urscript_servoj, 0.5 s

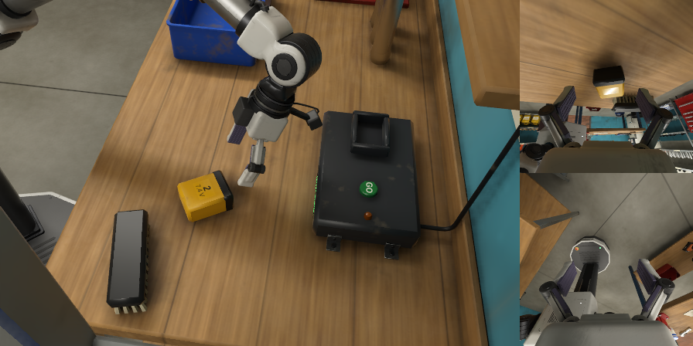R joints 157 0 75 0 -82 0, 564 -247 298, 0 0 -100, 0 -100 0, 96. L joints 134 37 63 -5 -81 42, 570 487 83, -11 -41 -90, 91 -40 8, 95. Torso joints 565. Camera 1017 198 726, -50 37 -78, 59 81 1
servoj([2.7381, 0.0015, 1.3017, -0.0012, -1.4335, -0.0005]) # right
rq_move(0) # right
servoj([2.3312, 0.6447, 1.0970, -0.0917, -1.4179, 0.7277]) # left
rq_move(2) # left
set_torso([0.565])

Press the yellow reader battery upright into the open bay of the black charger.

servoj([2.7385, 0.0017, 1.3019, -0.0012, -1.4344, -0.0005]) # right
servoj([2.1324, 0.6716, 0.8938, 0.1905, -1.6677, 0.7793]) # left
rq_move(0) # left
